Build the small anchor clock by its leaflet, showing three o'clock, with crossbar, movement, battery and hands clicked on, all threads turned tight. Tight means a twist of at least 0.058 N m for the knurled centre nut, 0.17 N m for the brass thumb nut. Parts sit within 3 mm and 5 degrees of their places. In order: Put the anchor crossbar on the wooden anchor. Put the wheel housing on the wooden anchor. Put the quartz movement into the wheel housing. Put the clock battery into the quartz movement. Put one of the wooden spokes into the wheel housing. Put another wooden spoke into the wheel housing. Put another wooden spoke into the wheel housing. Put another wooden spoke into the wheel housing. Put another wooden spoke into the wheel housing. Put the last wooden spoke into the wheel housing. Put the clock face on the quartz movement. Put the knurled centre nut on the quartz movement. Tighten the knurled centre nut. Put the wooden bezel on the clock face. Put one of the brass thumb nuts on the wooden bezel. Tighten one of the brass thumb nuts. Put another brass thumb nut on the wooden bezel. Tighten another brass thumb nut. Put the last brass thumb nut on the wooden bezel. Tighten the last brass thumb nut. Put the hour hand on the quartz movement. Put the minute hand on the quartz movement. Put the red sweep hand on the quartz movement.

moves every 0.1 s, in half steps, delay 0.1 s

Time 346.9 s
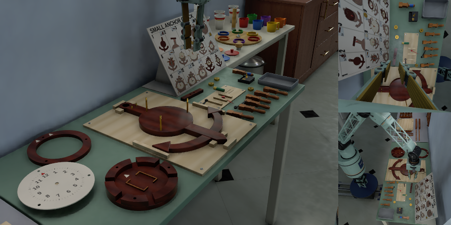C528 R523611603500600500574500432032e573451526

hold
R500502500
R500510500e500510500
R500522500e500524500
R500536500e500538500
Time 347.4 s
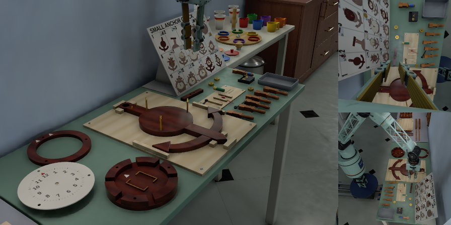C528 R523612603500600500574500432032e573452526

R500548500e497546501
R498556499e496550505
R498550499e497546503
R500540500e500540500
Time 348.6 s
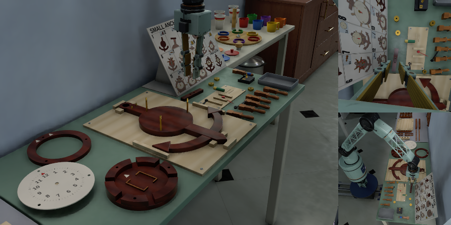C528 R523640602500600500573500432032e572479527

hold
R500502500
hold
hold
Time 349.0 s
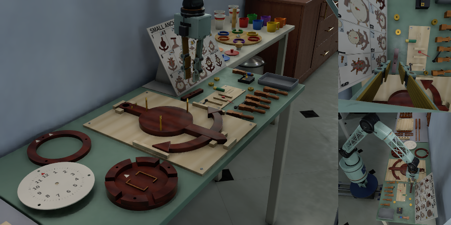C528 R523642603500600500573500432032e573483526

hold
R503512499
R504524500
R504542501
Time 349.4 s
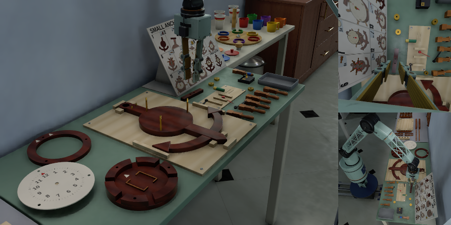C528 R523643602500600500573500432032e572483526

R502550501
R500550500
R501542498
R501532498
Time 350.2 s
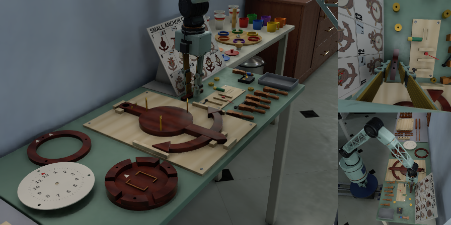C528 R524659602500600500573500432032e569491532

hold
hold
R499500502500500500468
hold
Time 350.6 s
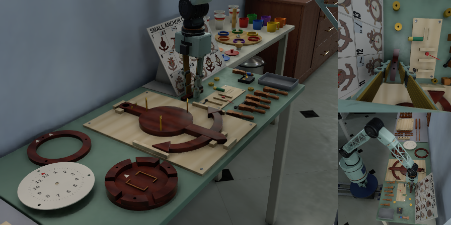C528 R524660602500600500573500432032e569491533

hold
hold
hold
hold
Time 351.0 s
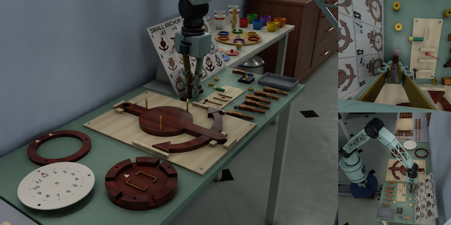C528 R524660602500600500574500432019e569492533

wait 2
R500488500
R499474497
R488456491
R473448481
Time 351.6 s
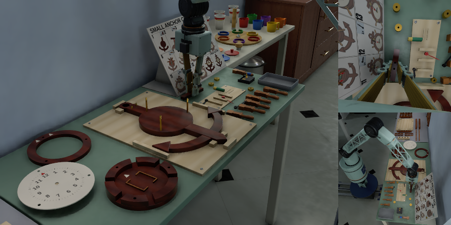C528 R524657602500600500573500432019e569490531

R445450464499498497500
R422462447499494497500
R404478436498494499500
R399484432499494502500
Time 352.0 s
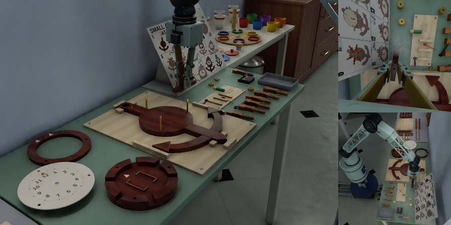C528 R513647595500600500575500434019e565485523

R399488434499494502500
R401490433499494502500
R401492433497494501500
R404492436497494503500
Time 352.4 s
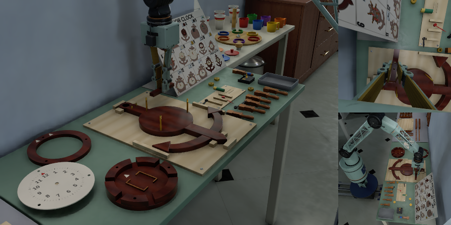C528 R491644580501600501578500437019e553485513

R415498442497494503500
R428502452499496504500
R449512466
R467520479
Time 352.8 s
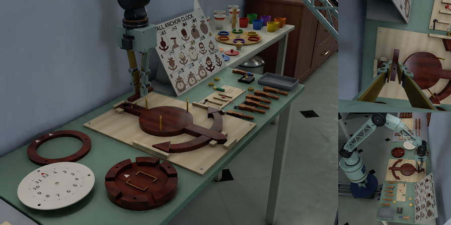C528 R472643568501600500580499440019e543488506

R485524490
R497520497
R500512500
hold
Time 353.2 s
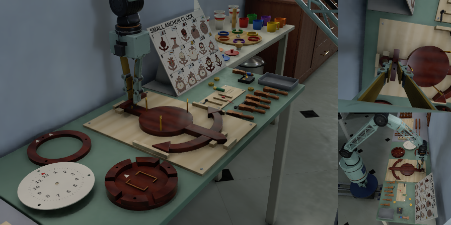C528 R468648565501600500580500440019e540491506

hold
hold
hold
R500504500
R500508500
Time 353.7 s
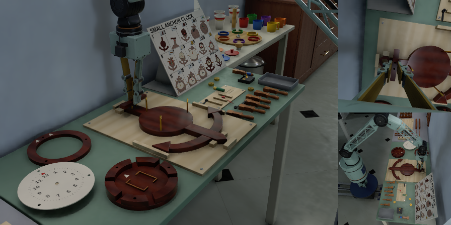C528 R468648565500600500580500440019e540491506

R500512500
R500512500
R500510500
R500506500
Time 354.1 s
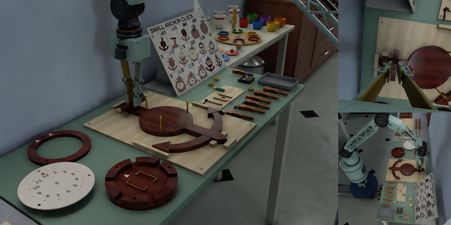C528 R468651565500600500580500440019e539492507

hold
hold
hold
R500504500
R500508500
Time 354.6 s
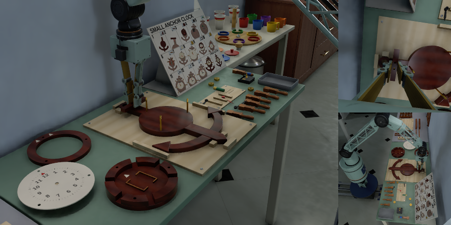C528 R468651565500600500580500440019e539492507

R500512500
R500510500
R500514500
R500518500
R500522500
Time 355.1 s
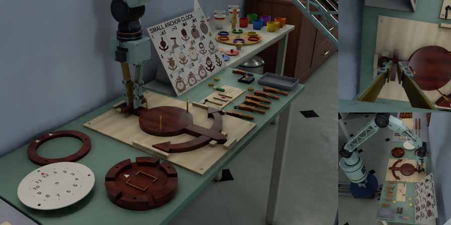C528 R468652565500600500580500440019e538493507

R500526500
R500526500
R500522500
R500512500
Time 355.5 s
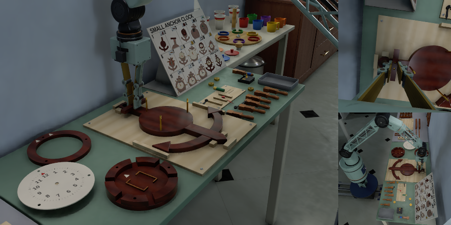C528 R468653565500600500580500440019e538493507

R500502500
R502500501
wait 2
R500500500
hold
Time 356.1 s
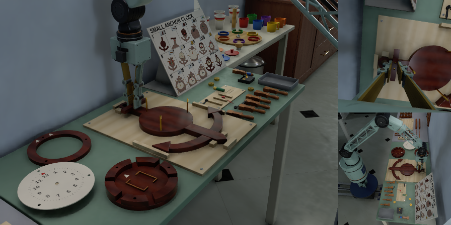C528 R468653565500600500580500440019e538493507

hold
hold
R500500500500500500511
hold
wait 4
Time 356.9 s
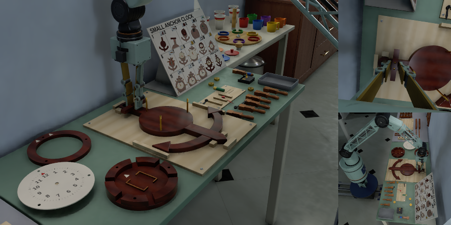C528 R468653565500600500580500440030e538493507

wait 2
R500486500
R500470500500500500512
R501442498
R503422493
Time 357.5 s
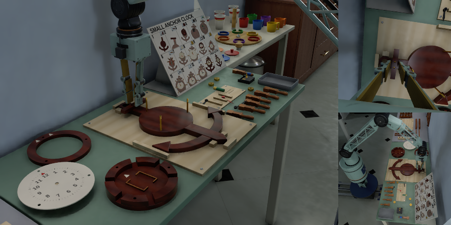C528 R468648565500600500580500440038e539491506

R510418467
R515432437
R523460406501498498500
R530482385
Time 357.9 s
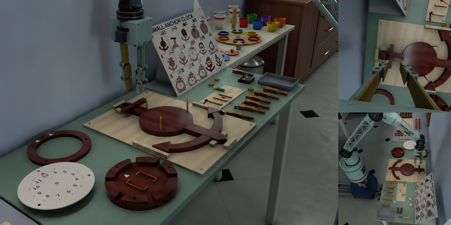C528 R470632555499600501580501440042e546480498

R532502375
R535510374497498497500
R533514372
R533514372494498498500
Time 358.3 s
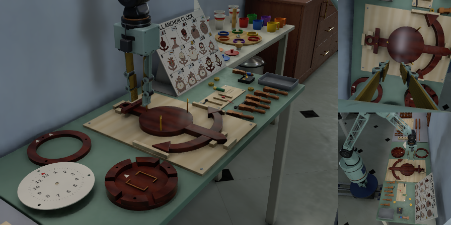C528 R477633528499600502581502441042e551469483

R533514373494496498500
R535514374
R535514374
R534514376496498499500
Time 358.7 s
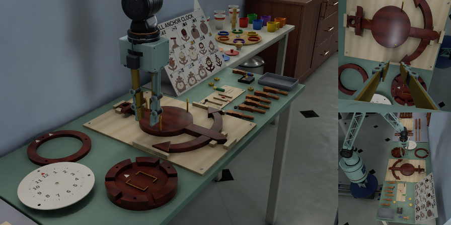C528 R484636501499600502582502443042e553461468

R533516373
R533516372494498498500
R533514373
R534514376494498498500
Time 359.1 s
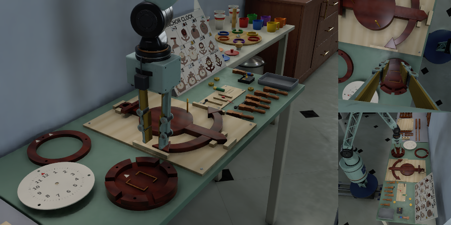C528 R491639473499600502582502444042e555457454

R530518385
R527520401494498498500
R522524425
R513530447
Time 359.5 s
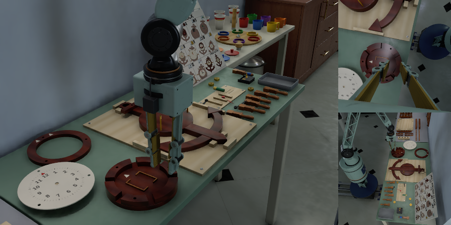C528 R497642450499600502583502444042e555455441

R507530475
R501524492
R500512500
hold
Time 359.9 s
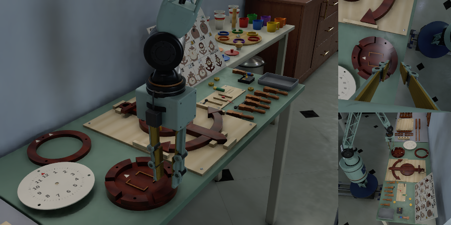C528 R499648445500600501583501445042e551457438

hold
R501516503
R501530503
R499532502
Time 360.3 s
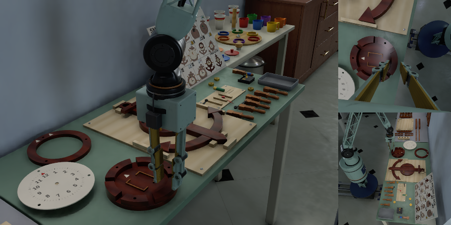C528 R499650446500600500583500445042e550458439

R503526499
R500524500
R500520500
hold
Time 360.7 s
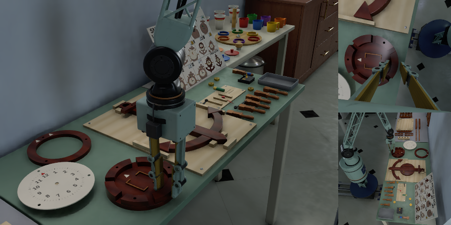C528 R499656446500600500583500445042e544462440

hold
R500500500
R500502500500500500460
R500500500500500500460
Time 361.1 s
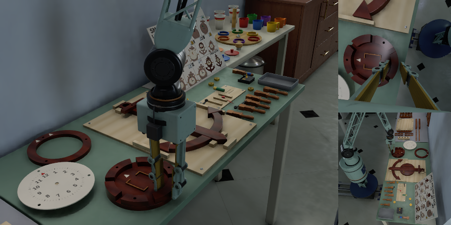C528 R499657446500600500583500445042e543463440

R500500500500500500460
R500500500500500500463
hold
hold
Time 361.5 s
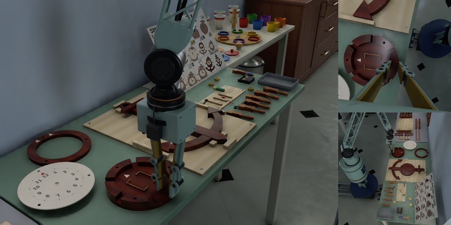C528 R499657446500600500583500445025e543463440

hold
hold
R500488500
R499470502
R502438507
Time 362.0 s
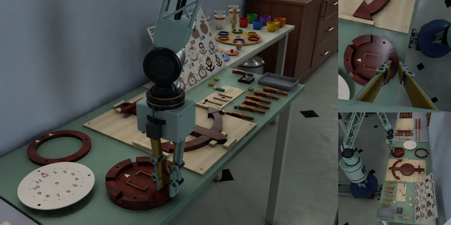C528 R499655446501600499583499445025e543462440

R504412518
R510404548
R513414580502502501500
R517440607
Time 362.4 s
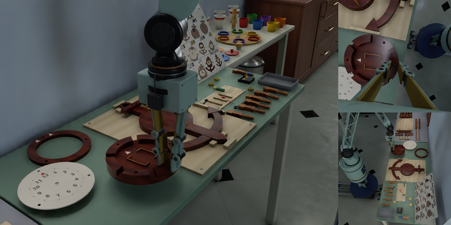C528 R500638453500600499583499445025e558453441

R522464624504504501500
R523482633
R525488631506504500500
R525490633
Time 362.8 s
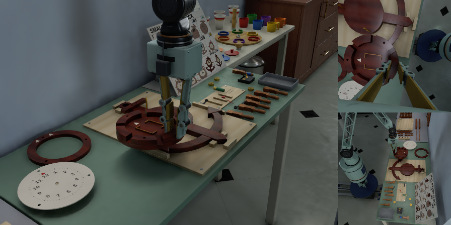C528 R505630479500600497582498443025e568450453

R525490633
R525490631508504501500
R523490631
R521494619
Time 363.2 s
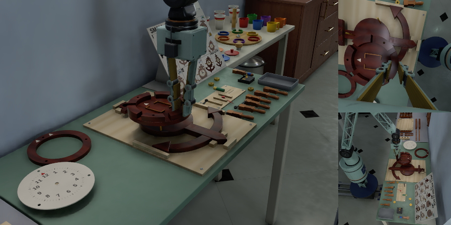C528 R510628507500600497581498441025e572451468

R520500606
R515510578509502499500
R509518555
R505522527
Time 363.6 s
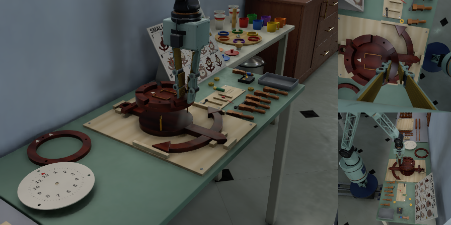C528 R514629527500600498580498440025e573455479

R503520510
hold
R498502499
hold
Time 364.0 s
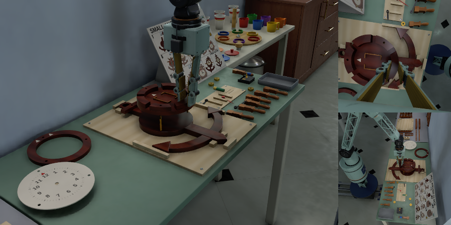C528 R515633529501600500580499440025e571457482

hold
R499500502
R499502504501500503500
R499510502
R500518500
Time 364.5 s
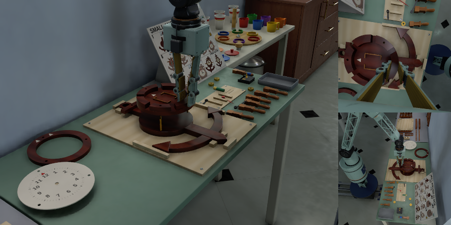C528 R514634530501600500580499440025e571457482

R500526500
R500528500
R498530499
R500530500503500503500
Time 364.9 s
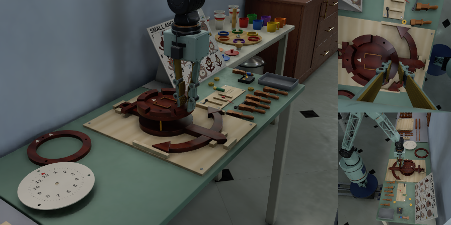C528 R514639530501600500580499440025e568460485

R500526500
R500520500
R500518500
R500516500
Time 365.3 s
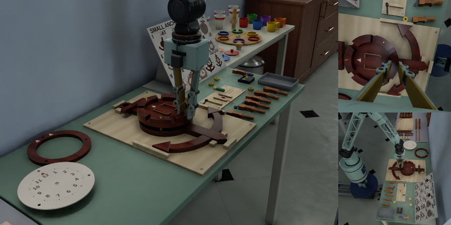C528 R514645530500600500580500440025e564462488

R500512500
R500508500
R500504500
hold
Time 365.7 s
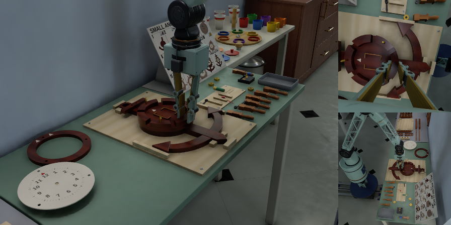C528 R514649530500600500580500440025e562464489

hold
hold
R500500500499500497511
hold
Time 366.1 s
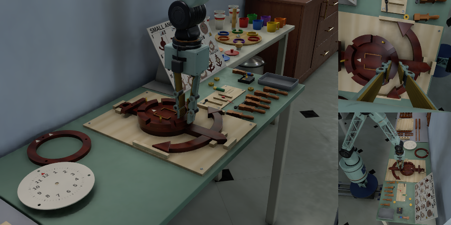C528 R514649530499600500580501440025e562464489

R500502500500500500500
hold
hold
hold
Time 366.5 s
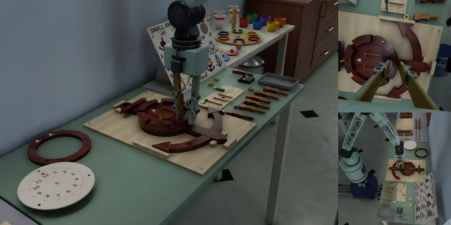C528 R514649530500600500580500440036e562465490

R502486501
R502470501500502500500
R507448509500506500500
R513436522500516500531
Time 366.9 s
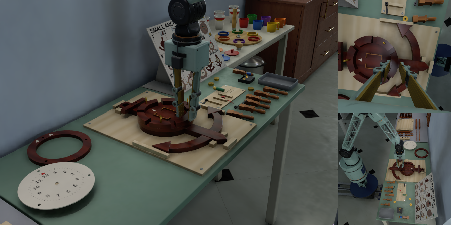C528 R515645530500600500579500439036e564463488

R531442548500536500500
R544460570498556499500
R548484578498572499500
R546498571501582498500
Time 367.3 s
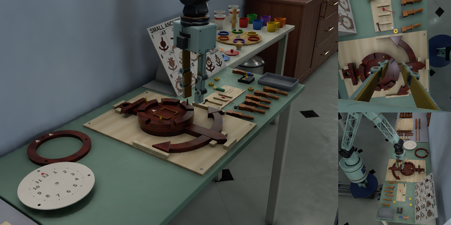C528 R522634542499600500556500417055e574458488

R542506565501586496500
R541508560501584498500
R538508559503584499500
R538508559503584497500
